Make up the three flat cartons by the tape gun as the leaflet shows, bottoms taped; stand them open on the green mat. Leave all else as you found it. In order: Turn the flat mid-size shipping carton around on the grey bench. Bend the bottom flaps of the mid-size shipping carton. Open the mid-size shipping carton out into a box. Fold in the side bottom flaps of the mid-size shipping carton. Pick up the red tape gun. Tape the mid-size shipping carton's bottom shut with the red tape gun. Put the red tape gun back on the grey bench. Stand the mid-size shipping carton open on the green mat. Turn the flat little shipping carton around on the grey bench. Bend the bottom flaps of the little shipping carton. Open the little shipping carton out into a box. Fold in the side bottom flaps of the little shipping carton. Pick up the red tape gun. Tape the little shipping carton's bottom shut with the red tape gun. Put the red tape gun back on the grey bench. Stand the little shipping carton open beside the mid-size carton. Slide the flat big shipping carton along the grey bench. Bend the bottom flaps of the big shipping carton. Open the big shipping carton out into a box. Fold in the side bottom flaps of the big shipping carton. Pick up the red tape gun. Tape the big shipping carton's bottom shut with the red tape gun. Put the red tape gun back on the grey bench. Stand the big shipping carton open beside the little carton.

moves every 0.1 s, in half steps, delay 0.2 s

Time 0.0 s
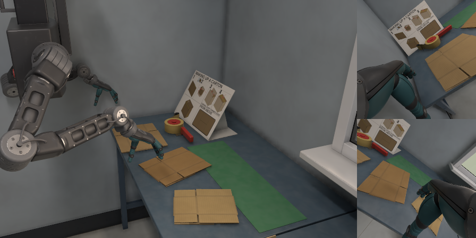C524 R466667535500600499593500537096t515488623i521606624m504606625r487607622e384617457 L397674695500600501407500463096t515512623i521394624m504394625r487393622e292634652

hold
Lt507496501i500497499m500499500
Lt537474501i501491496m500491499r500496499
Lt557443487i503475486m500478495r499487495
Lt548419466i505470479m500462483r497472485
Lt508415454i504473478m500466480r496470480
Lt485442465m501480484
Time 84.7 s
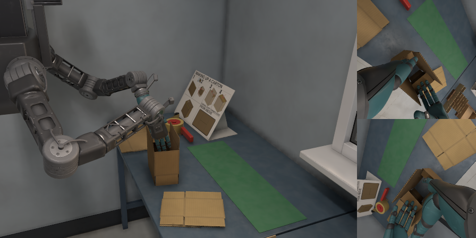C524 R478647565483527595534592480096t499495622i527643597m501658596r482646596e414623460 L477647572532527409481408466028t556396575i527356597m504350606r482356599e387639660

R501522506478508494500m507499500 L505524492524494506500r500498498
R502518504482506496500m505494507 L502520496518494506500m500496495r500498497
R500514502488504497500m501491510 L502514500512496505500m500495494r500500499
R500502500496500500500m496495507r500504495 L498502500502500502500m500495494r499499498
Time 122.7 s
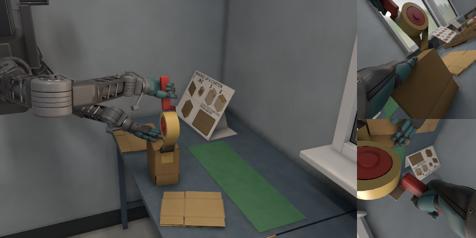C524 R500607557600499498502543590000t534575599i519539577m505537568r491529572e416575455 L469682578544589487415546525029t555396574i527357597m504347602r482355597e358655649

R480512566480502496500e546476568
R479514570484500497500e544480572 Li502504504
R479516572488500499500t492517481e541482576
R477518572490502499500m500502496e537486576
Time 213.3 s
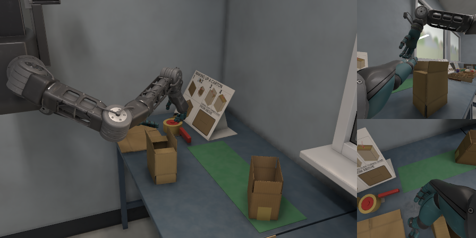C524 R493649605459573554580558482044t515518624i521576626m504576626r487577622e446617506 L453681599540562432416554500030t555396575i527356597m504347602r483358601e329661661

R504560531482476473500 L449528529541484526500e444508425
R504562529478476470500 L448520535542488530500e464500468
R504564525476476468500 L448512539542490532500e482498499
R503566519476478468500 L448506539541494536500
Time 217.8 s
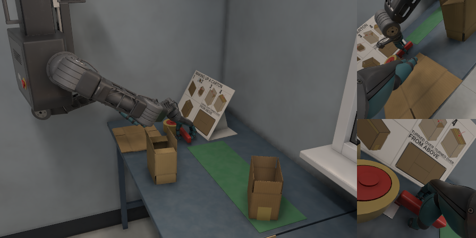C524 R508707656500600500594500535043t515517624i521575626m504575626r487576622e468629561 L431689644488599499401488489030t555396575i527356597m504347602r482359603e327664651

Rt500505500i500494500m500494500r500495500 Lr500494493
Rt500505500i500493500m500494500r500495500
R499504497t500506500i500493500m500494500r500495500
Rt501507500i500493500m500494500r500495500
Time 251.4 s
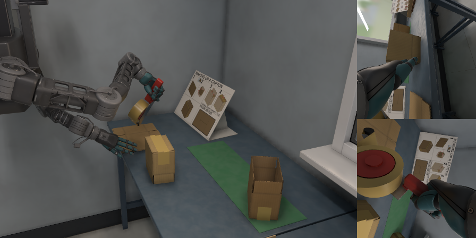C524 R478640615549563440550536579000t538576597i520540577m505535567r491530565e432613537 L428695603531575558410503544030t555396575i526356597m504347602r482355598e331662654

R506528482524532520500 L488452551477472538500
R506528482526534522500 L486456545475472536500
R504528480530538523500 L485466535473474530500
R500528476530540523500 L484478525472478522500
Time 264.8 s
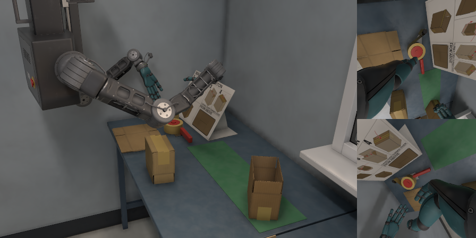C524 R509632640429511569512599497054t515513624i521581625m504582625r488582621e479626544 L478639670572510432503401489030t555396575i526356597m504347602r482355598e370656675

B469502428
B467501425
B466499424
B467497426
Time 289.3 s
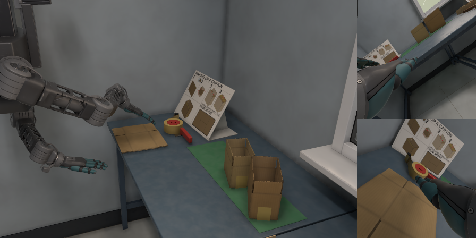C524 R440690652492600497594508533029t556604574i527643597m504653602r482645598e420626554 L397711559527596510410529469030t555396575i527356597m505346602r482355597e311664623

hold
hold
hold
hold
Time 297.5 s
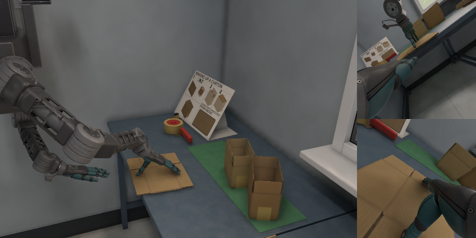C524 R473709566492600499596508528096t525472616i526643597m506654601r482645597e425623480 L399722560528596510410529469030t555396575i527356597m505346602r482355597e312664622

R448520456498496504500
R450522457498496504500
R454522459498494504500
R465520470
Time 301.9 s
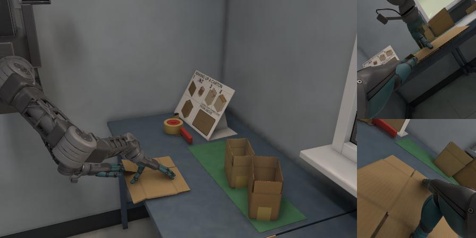C524 R469709558495600498596505529096t507471613i527644596m505654601r483641601e421621472 L426723570544589514415546473029t555396575i527356597m505348604r483356598e331665626

R506510503 L506498517499512508500m500498495r500499499
R500510500 L498498518499516512500m500500497r500500501
R494508499t496515507m499500501r499506493 L494498516497518512500m500500498
R494508497t494515506m498500501r498509490 L492498515497518512500m500499497r500501501
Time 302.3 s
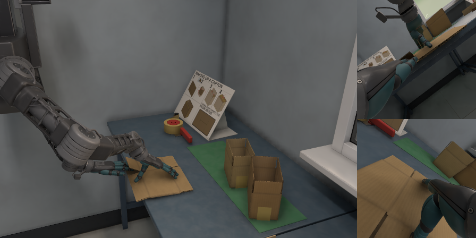C524 R471709559493600498596507528096t506472614i527644596m505653602r483640602e423620474 L429723573542590511412543478030t555396575i527356597m504347600r482354596e332665630

R496506498t494514506m498499502r498509488 L492498515499518512500i500501501m500499499
R500500496t495513505m500496504r500502498 L492500515499518512500m500499500
R500494496m502498502r501499502 L493502513497516512500r500502502
R501484494500498502500m503500499 L493506511497512510500m499500501
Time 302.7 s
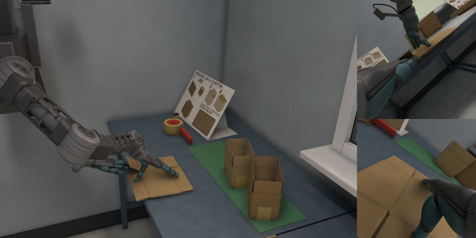C524 R470708559491600498595509529096t503477617i527644596m502656600r481649592e424620474 L427722575536593505407536490030t555396575i527356596m505346598r483354596e330665638

R499466494 L495510508i500502502m499501502
R491450487504498500500m500500501 L498512504i500502503r499502503
R475446473514496497500 L498512502499500506500i500503503
R474464475514496497500 L498512502m499502503r499503504
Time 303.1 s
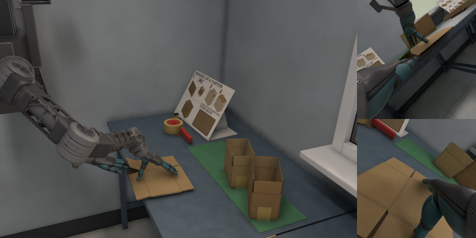C524 R470703558490599498595510530096t499487620i527644596m505655600r482647595e424618472 L426722577533594502406533496031t555396575i527355595m505344598r483353595e330664644

R487486489508498499500m500500499 Lm499502504r499504505
Rm500502498 Li500503504
Rm500503496 Li500503504
Li500503504m500505506
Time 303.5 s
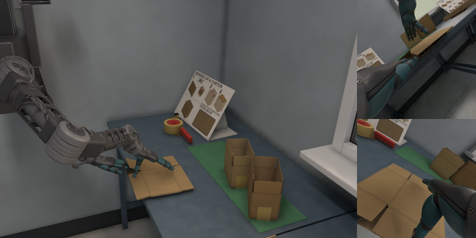C524 R466697555492600505594506532096t499488620i527644596m505653603r482647595e419613464 L426722577534594502406534497031t555396575i527355595m504344598r482353595e329664644

R500500500m500499501 L500500500500500500500i500504505m500506507
Lm500506507
Rm500498503 Lr500503503
Lm500504504
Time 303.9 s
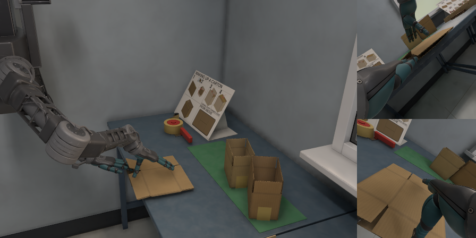C524 R466697555492600505594506532096t499488620i527644596m505655600r482647595e419613464 L426721577536593502407536497029t555396575i527358599m504347602r482356598e329664644

hold
Rm500501498 Lm501503504
Li500501501
R496498498502500498500m500503496 L496512500499500508500
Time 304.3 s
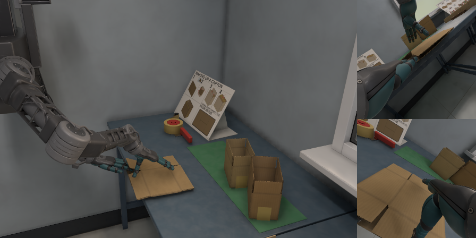C524 R466697555492600505594506532096t499488620i527644596m505654602r482647595e419613464 L426721577535594502407535497028t555396575i527358599m504347602r482356599e329664644

R493492493504498498500m500504494 L494520501499500512500i500501500m501504505r500501501
R472488483509490491500m500504495 L494522501499498514500i500501500m501505506
R443486472514476479500 Li500501501r501502502
R422492460515468471500 L494518501499500510500i500502503m501508508
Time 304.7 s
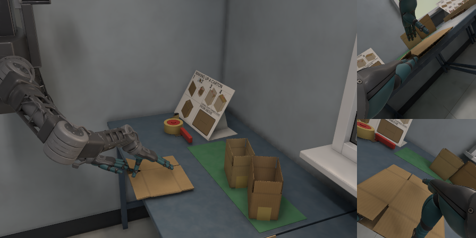C524 R465695554493600507594504533096t499488620i527645596m505654601r482647595e418613462 L426722577534594501406534497031t555396575i527356596m504345600r482354597e329664644

R422502458515468467500m500499500r500500499 Lr500504504
R432514459513474467500m500499501e435486451 Lm501507508
R440522458511482469500m500497503e441496464 Lm501508508
R448526454507488471500r499503496e451498473 Li500503503m501508509r500504505
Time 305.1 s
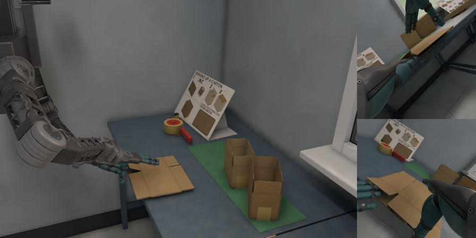C524 R451694547512598518583480552096t499488620i527645596m505656599r482646596e406607450 L426722577533594501406533496031t555396575i527355596m504344599r483354596e329664644

R453534449505492472500e466498482 Lm501509509
R452546437503498474500 Li500504504r500505506
R454556425502500480500r500501498 Lm500509509
R460560419 Lr500506506
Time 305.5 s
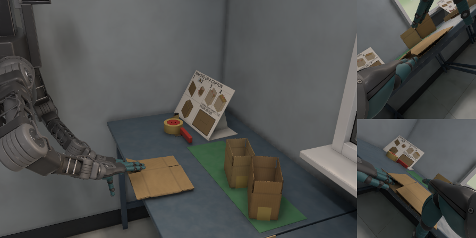C524 R441700536531592524573461557096t499488620i527645596m505653602r482647595e396606443 L426722577533594501406533496031t555396575i527356596m504345599r482354596e329664644

R470564417500500500500 Li499504505m500508509
R483564416501502508500r500503496 Lm501509509r500506506
R489554431501502510500 Lm501509510
R496528463 Li500504504r500506507
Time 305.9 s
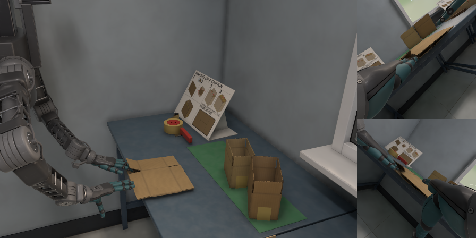C524 R434713519536590525571457556096t499488620i527645596m505653602r482645598e392607442 L426722577534594501406534496030t555396575i527356596m504345600r482355596e329664644

Rr500501498 Lm501509510
R498500500 Lm501510511
hold
R498510500500500500500r500503496 L492520501i500504504
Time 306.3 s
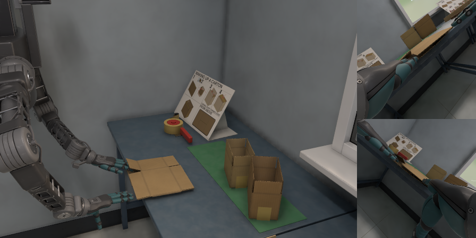C524 R433719512533591525572459555096t499488620i527645596m505653602r482646596e391607442 L426721577534594501406534496030t555396575i527357597m504346601r482355597e329664644

R498534500502500496500 L492524501m501510511
R498552502505498492500 L492526501m501511511
R500554502507498493500r500501498 L492528503i500504505m501510510
R508544503505500494500 L492528503m501511511r501506506
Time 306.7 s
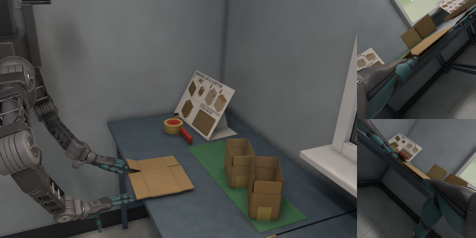C524 R433723512534590526572457555096t499488620i527645596m505653602r482647595e391610443 L427722577534594501406534496030t555396575i527357597m504345601r482355597e329664644

R521526506
R533512511r499503496 Li500504505m501512512
R539502512500500500500 L492526501
R535494510
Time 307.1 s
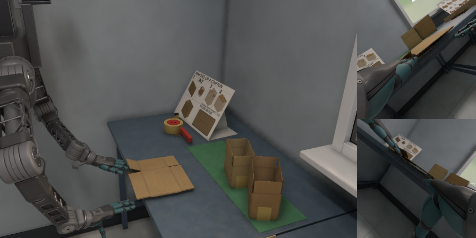C524 R436731514537588529570453554096t499488620i527645595m505653602r483645598e391620447 L427722577535594501407535496030t555396575i527356597m504345600r483355597e329664643

R527486507r500501499 Li500503503m501513512
R518480502 Lm501513513
R510476499
R510472499 Li499504505
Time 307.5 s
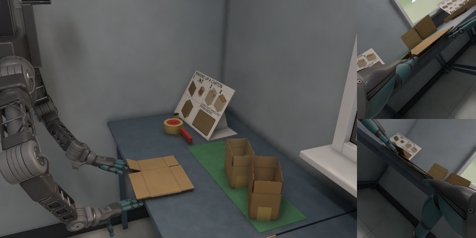C524 R443729516537588529570453554096t499488620i527645595m505653602r482647595e392620448 L427722577536593501407536496030t555396575i527356596m504346600r482355597e329664643

R514468501m498502498 Li499505505m501514514
R518464504m496504496 Lr501507508
R524456504i500504495m494507493 Lm501515514
R521454508i499504495m496506492 Li500505506
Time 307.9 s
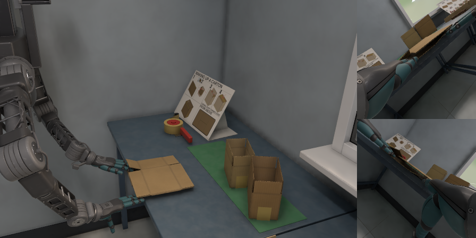C524 R444724515537589528570454555096t499488620i527644597m506650606r482648594e393616446 L427722577535594501407535496031t555396575i527356596m504345600r482354596e329664643

R516452516i497504495m500502497 Lm501515514
R513454526i496504495m503501499
R506458535m503502497
R501468532i502504495m502502497 Li500505505m502515515
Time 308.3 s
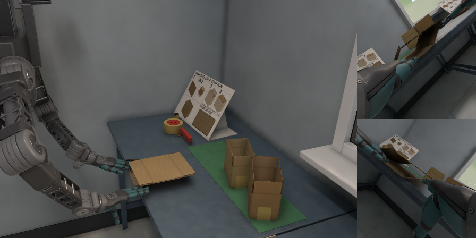C524 R449714518537589528570454554096t499488620i525643598m501654601r482648594e394610444 L427722577535594502407535496030t555396575i526356597m504346601r482355597e329664643

Ri507503495 Lr501506506
R497496506i511503495
Ri511503495m500503496 Lr501507506
Ri511503495
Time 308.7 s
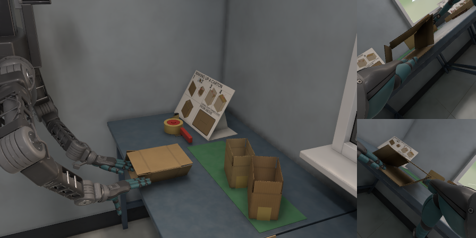C524 R450709523537588529570453554096t499488620i524644597m504654602r482648594e394608443 L427722577535594502407535496030t555396575i526357597m504346601r482355598e329664643

Ri509503495
Ri506503495m500501498 Lr501508508
Ri501504495 Lm503515514
Ri496504494 Li501504505
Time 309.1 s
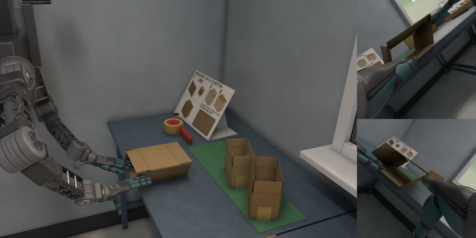C524 R451709523537588529570453553096t499488620i531645595m504656599r482648594e394608443 L427722577535594502407535496030t555396575i526357597m504346602r482356597e329664643

R501498514500494500500i493504494m500503496 L486530501
R511490529500488500500i492502496 L486532501
R508486543i496498502 L486532501i501504504r502507508
R491486551500494500500i503495506m500501498 Li501503503m503516514
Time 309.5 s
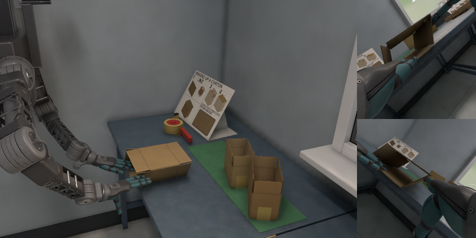C524 R451709525536588530569453555096t499488620i523647592m504655601r482648594e394608443 L427722577536593502407536496030t555396575i527356597m504346601r482356597e329664643

R478492554i510494508
R474500556498498500500i510496506m500502498e509524513 Li500505505r501507507
R472508555i510496506e510530517
R473516551i510497503m500502497
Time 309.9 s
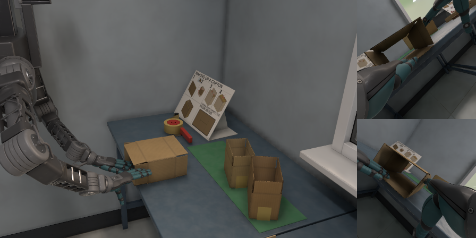C524 R450706535536588531567453557096t499488620i522642598m504654602r482648594e395611445 L427722577536593502407536495030t555396575i527356596m504346601r483355597e329664643

R475520544i510499500m500498502 L484530500m503517515
R478522534i510502496m500497504
R481520524i507503495m500498503
R486516515i503504493 Lm503517516
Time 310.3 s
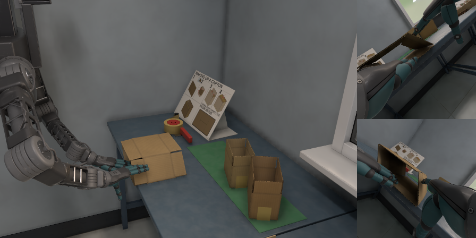C524 R447708545536588531567453557096t499488620i529641600m504655600r482648594e397618449 L428722577536593502407536495030t555396575i527357597m504346601r483355597e329664643

R492508503i497504495m500500499 Lm503518516
R495500493i494502499m500502498 Lr501506507
R502490476i491497505m500503496 Lm503517516
R510484459i492495507 Lm502518516
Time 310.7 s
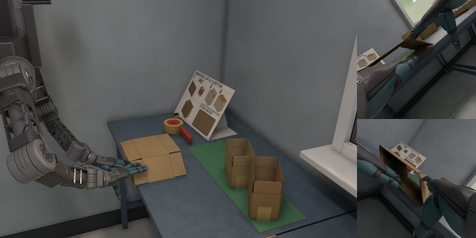C524 R446710548536588531567453557096t499488620i529647591m504653603r482648594e397621450 L427722577536593502407536496030t555396575i527357596m505346601r483355597e329664643

R514484443i496490511 Lm502518517
R515490435i503492509
R511498431i510497503 Lr500506507
R505508428i510502498 Li499505506
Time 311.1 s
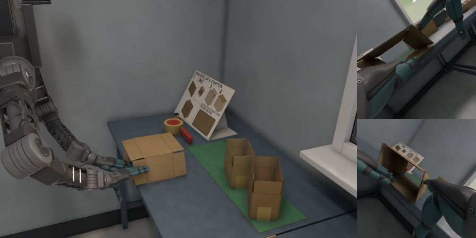C524 R448706539536588531567453558096t499488620i520640600m504655601r482648594e396615447 L427722577536593502407536496030t555396575i527356596m505346601r483355597e329664643

R499508448i504504495 Lr500505506
R499504476i499504496 Lr500507507
Ri497503497 Lm503519517
Lr500506506
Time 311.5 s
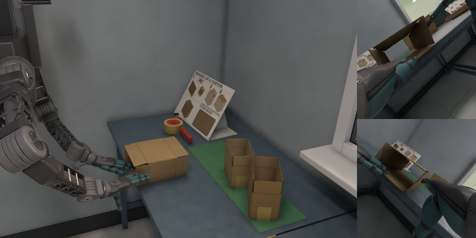C524 R450707527535588531567453558096t499488620i529641599m504655600r482648594e395608443 L427722577536593501407536496030t555396575i526356596m504346601r482354597e329664643

Ri499502498 Li500505505m503519517
Ri500503496 Lm503519517r500507507
R494502499i500502497 Li500505505
R492502499i500499501 Lm503520517
